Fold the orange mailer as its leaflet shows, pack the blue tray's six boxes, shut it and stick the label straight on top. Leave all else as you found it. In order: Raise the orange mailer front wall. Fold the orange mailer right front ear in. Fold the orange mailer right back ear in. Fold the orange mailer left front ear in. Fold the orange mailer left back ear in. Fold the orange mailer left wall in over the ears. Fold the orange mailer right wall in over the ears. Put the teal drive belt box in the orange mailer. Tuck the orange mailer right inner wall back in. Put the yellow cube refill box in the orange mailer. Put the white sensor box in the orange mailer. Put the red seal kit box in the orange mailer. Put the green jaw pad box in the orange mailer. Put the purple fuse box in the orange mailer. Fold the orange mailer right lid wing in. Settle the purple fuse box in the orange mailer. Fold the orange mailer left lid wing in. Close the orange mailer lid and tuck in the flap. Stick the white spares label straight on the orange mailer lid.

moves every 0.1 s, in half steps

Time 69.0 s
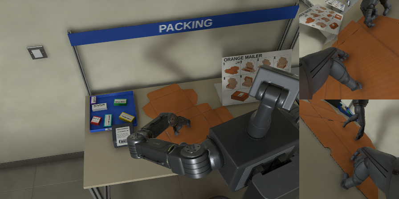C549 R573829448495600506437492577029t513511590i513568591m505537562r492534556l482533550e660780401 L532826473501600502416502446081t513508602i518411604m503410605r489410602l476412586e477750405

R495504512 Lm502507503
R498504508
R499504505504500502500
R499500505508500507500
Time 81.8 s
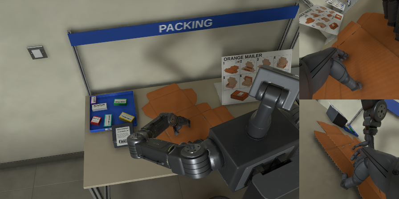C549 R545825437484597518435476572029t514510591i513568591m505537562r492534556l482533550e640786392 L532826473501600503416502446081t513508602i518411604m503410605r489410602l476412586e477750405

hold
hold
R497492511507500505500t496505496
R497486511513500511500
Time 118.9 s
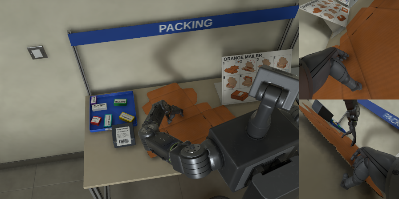C549 R574825447476592529442462572029t513511591i513568591m505537563r492534556l482533550e667776394 L524826493502600502417503444081t513509602i518411604m503411605r489410602l476412586e490752415

hold
hold
Lm500507502
hold
hold
hold
Lm500506502
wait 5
Ri499500500
hold
hold
hold
Lm499506502
hold
Lm499505502
hold
Ri500499500
Ri500499500
Ri500500499
Ri500501500
Ri500501500
hold
hold
Lm500505503
hold
hold
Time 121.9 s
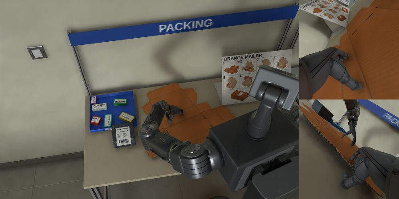C549 R574825447476593530442462572029t513511591i513568591m505537563r492534556l482533550e667776394 L524826493502600503417503444081t514508603i518411604m503410606r489410602l476412586e490752415

Lm500505502
Ri500499500
hold
R497498506505500504500
R495494515517500513500
R492492521523500519500
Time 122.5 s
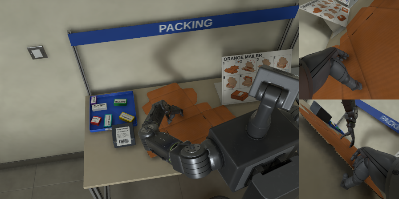C549 R573824449472589535444455569029t513511591i513567591m505537563r492534556l482533550e666776392 L524826493502600502417503444081t514509603i518411604m504410605r489410602l476412586e490752415

R488494528521500516500
R488496530513500511500 L500508496t500497500
R488494530 L500480493
R490492522505500504500 L506462483m500505501e463468492
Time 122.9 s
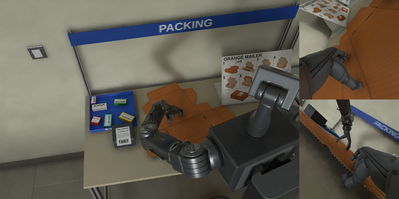C549 R571823454466585541447447566029t513511591i513567591m505537563r492534556l482533550e662777388 L524824492501600501417501444081t514506603i518411604m503413607r489410602l476412586e489752415

L516456460t500502501m500503500
L527466435t499503501m500497499
L534480420m500496499
L535498424t499502500
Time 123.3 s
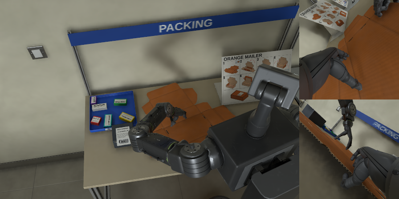C549 R570822454466584542447445565029t513511591i513567591m505537563r492534556l482533550e662777387 L528819482499600501417500444081t513509604i518411604m503412606r489410602l476412586e479747410

L530522436m500498499
L522538455
L513540474
R500500500 L505534488
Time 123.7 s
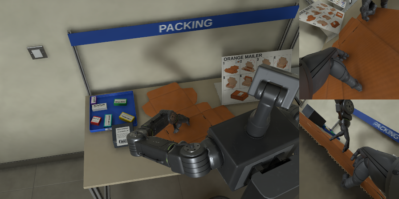C549 R570822455466584542447445565029t513511591i513567591m505537563r492534556l482533550e661777388 L531824475500600501417500444081t512511603i518411604m503410605r489410602l476412586e477749406

L501530495
R500500500 L500528496t501500500
L501526497m501500501
Rt500502499
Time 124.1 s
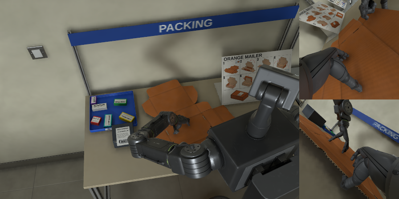C549 R570823455466584543447445565030t513509591i513567591m505537563r492534556l482533550e661778387 L532826475501600502417502444081t512512603i518411604m503410604r489410602l476412586e478750405

Lt502498501m501500502
Rt499503499
hold
R499490503502500503500e505500501 Lm501499503
R500476507510500508500t499502498 L500522496t502497501e507502508
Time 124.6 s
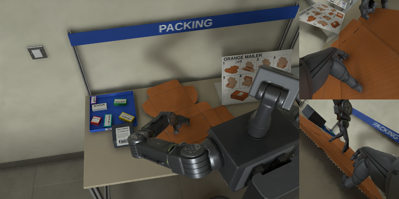C549 R570822455465583543447444564029t513510591i513567591m505537563r492534556l482533550e661778387 L532826475501600502418502443081t512512603i518411604m503411604r489410602l476412586e478751405

R498464513514500513500
R497460518518500515500t499503498
R493462523514500513500 Lt502496501
R489466529508500507500t499503498
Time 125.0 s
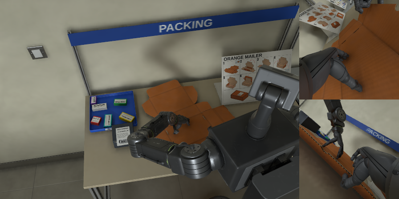C549 R569815457458575551452434558029t513511591i513567591m505537563r492534556l482533550e658777381 L531825475501600503418503443081t512512603i518411604m503410605r489410602l476412586e478750406

R486470536
R484476540496500498500 Lt502496502
R481484543492500493500
R481492546486500487500 Lt503496501
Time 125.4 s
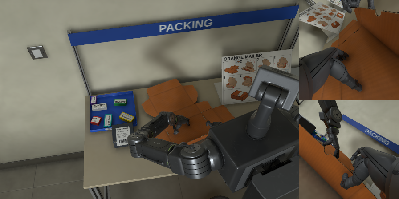C549 R566811463458575551453434559028t513511591i513567591m505537563r492534556l482533550e659779390 L531826475502600503418503443081t512510603i518411604m503410605r489410602l476412586e478750406

R479500547481500483500t498502498 Lm501500502
R478512550476500479500
R477524553470498476500
R477534553468498473500t499500499 Lt502496501
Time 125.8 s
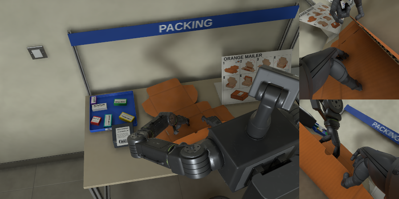C549 R563812471467585541447447566026t512513590i513567591m505537563r492534556l482533550e659781410 L531826475502600503418503444081t513510603i518411604m503409606r489410602l476412586e478750405

R482534545472498477500 Lt502496501m501501501
R491524528482498485500t500499499 Lt502495501
R506500506t500498499
R523464484 Lt502496501m501502502
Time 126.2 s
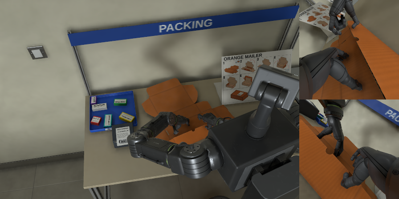C549 R560816476476592530442461572027t513513590i513567591m505537563r492534556l482533550e656780422 L531826475502600503418503444081t513510603i518411604m504409605r489410602l476412586e478750406

R545446467t499498499 Lt501497500
R563448454499500498500e572466484
R579464445
R585478439t500498500 Lt501496501m500503502
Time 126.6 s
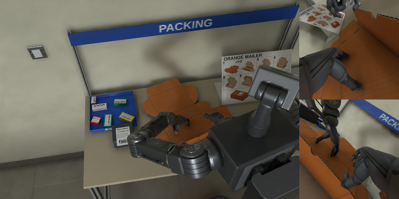C549 R570806469476592530442462572027t512512590i513567591m505537563r492534556l482533550e667775419 L531826475502600503418503444081t513510603i518411604m504409605r489410602l476412586e478750406

R575488447t500499500
R547496466 Lm500503502
R520500486 Lm501503502
hold
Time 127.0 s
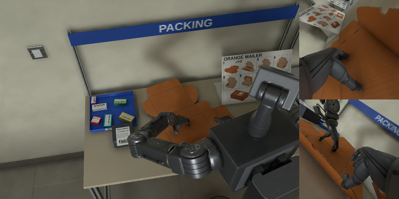C549 R579804461476592530442462572028t512511590i513567591m505537563r492534556l482533550e677769414 L531826475502600503418503444081t513511602i518411604m503410605r489410602l476412586e478750405

Lm501503502
hold
Lm501504502
hold
R503502501
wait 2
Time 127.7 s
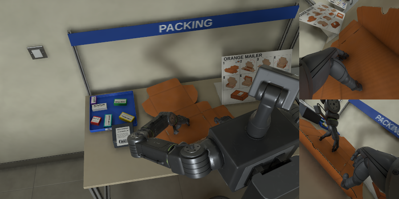C549 R580805461476593529441462572028t512511590i513567591m505537563r492534556l482533550e677769414 L531826475502600503418503444081t513511603i518411604m503410605r489410602l476412586e478750405

hold
Lt501495501
hold
Lm501505502
Lt500495501
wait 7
R543512482495504496500t501498500i500502500 Lm500506503
R585522459489508493500t500498501i499503501
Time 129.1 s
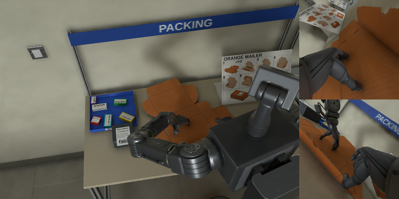C549 R583806459478593528442464573030t513510591i513568591m505537563r492534556l482533550e678768413 L531826475502600503418503443081t513510603i518411604m503410605r489410602l476412586e478750406

R617532446487512489500t502496502i500504502e581416460
R612540451487512489500t500498502e570418466
R569566483490510492500t500498502i500502502e527468479 Lm501506502
R520584523492506493500
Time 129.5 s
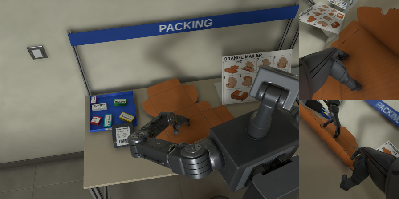C549 R600815452484596523445472579035t513507593i513572594m505537563r492534556l482533550e690755407 L532826475502600503418503444081t512510603i518411604m503410605r489410602l476412586e478750405

R481558567492504493500
R466512592489502493500
R460486590
R460486574
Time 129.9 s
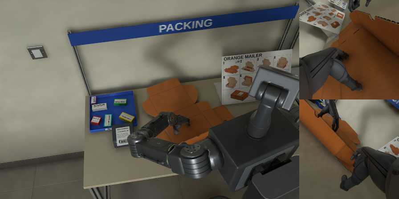C549 R595818467488598518445479581034t513507593i513571594m505537563r492534556l482533550e684762416 L532826475502600503418503443081t513510603i518411604m503410605r489410602l476412586e478750406

R459492549 Lm502505502
R457494530
R455492510
R454488492t500501499i500499497
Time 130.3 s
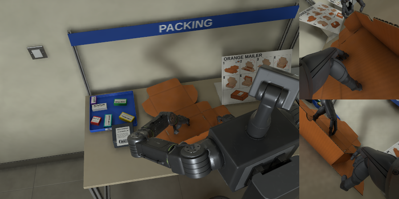C549 R587817471488598518445479581034t513507593i512571594m505537563r492534556l482533550e677767421 L532826475502600503418503443081t513510603i518411604m503410605r489410602l476412586e478750406

R456488477t500503500i501499500m500500499r500500499
R459488469t500509499i501492498m500500498r500500498l501500499e471524494 Lm501505503
R460494468t501516497i502486496m500500497r500500497l501500498e470524492
R462498471t501515497i502485495m500500497e469524490
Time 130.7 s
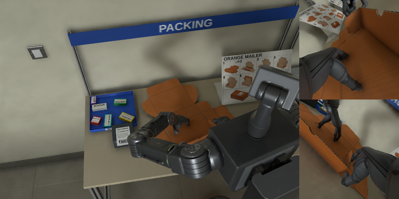C549 R580815466488598518445479581017t513518591i514560590m505537560r492534554l482533548e672772420 L531826475502600503418503443081t513510603i518411604m503410605r489410602l476412586e478750406

R466504474t501517493i503483492m500500497r500500498l501500498
R472504477t500493499i500502501m500500503r500500502l500500502
R480504482t501496500i500501502m500500502r500500501l500500502
R488504488t501499500i500499501m500500499r500501499l500501499
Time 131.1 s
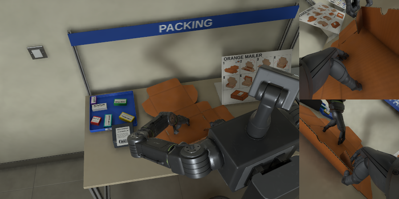C549 R575816462488598518445478581015t513518590i515556590m505537561r492534554l482533549e667776418 L531826475502600503418503443081t513510603i518411604m503410605r489410602l476412586e478750405

R494506494t501511497i502489495r500500497l500500498
R495504496t500506498i501493497m500500497
R494502497t501507498i501494499m500500497r500500498l500500498 Lm501505502
R494502497i500497502r500500498
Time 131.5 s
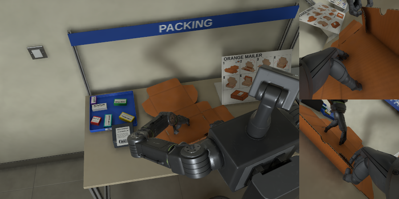C549 R574816461488598518445479581004t514526588i516548588m505537557r492534551l482533546e666776417 L531826475502600503418503443081t513510603i518411604m503410605r489410602l476412586e478750405

R494502497i500497501m500500497r500500498l501501498
R494504497t501505499i500495500r500500498l501501498
R494504497t502507498i501493498m500500498r500501498
R493504495t502508497i502492496m500501498l500500498 Lt499496501
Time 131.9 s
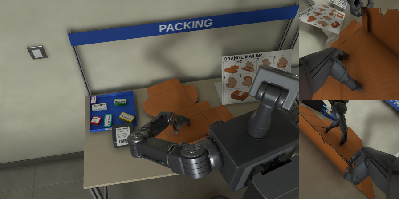C549 R574816461488598518445478581002t514527589i516546590m506537554r492534549l483534544e665777416 L532826475502600503418503443081t513510603i518411604m503411605r489410602l476412586e478750405

R493504495t502511496i502490495l499501499
R490504494t502513494i502488493r499501499
R490504494499498498500t502515492i501486491
Rt503517491i503485490 Lt500495501
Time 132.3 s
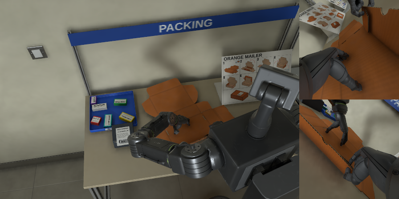C549 R573817460488598518445478581002t514527589i516546590m506538553r491535548l481535543e665777416 L532826475502600503418503443081t512510603i518411604m503412605r489410602l476412586e478750405

R492504498r500501499
Rt502513494i502489493 Lm502503502
Rt501505498i501496498
R492502498t500499500i500501500r500499501 Lm502502502
Lt501496501
R496496500 Lm501502502
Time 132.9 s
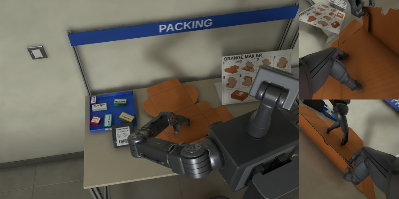C549 R572817460488598518445479581004t514526590i516547590m506538553r491535548l481535543e664778416 L532826475502600503418503443081t513509603i518411604m504411605r489410602l476412586e478750406

R501480502t500499500
R505460501t500497499i500503500
R506448503t499492499i498511500m500499503r500500502l500500501
R508444514500498500500t500496500i499508501m500499505
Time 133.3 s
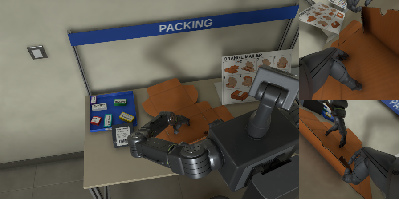C549 R573811460488598518445479580010t514522589i515552590m506537554r491535548l481535543e665777417 L531826475502600502418503443081t513509603i518411604m504411605r489410602l476412586e478750406

R517448557499488498500t500494501i499509501m500500505l501498503
R525454606499476498500t500497501i499505501m500500505r500498503l501499503 Lm501502502
R524468641499458498500t500497500i499506500m500500504r500498503l501499504
R519484656496444498500m500500503r500498503l500499503
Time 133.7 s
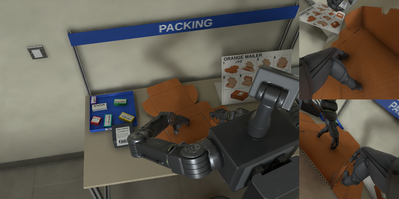C549 R576803474487598516434480573020t514516590i514561591m506537560r492533552l482534547e670769431 L531826475501600503418503443081t513509603i518411604m504410605r489410602l476412586e478750406

R513502657496434498500t500497500i500504500m500500502r500500502
R508516657497432499500i500503500l500500501
R503530656498434501500t498496500i499504500r500501501l501500501
R499544653498438501500
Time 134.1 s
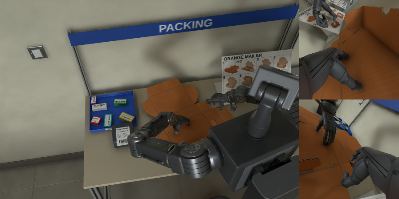C549 R577806500485599507410484540025t513513590i513565591m506537562r492533554l482533549e669753454 L531826475502600503418503443081t513509603i518411604m504411605r489410602l476412586e478750406

R489574632501452502500t500498500r500500501l500500501 Lm500502502
R480598600501468502500r500500501
R481582555501484502500
R490546522
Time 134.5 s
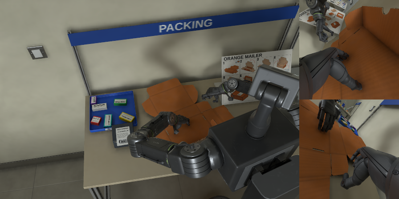C549 R575820519483598503403483518028t513511590i513567591m506537562r492533555l482533550e650757463 L532826475502600503418503444081t513509603i518411604m504411605r489410602l476412586e478750405

hold
Lm500501501
hold
hold
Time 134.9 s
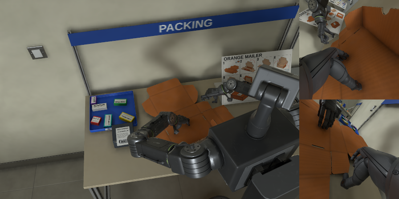C549 R575821520483598503403483518028t513511590i513567591m506537562r492533555l482533550e649758463 L532826475501600502417503444081t513509603i518411604m503411605r489410602l476412586e478750406

hold
hold
R497502499
Lm500500502
hold
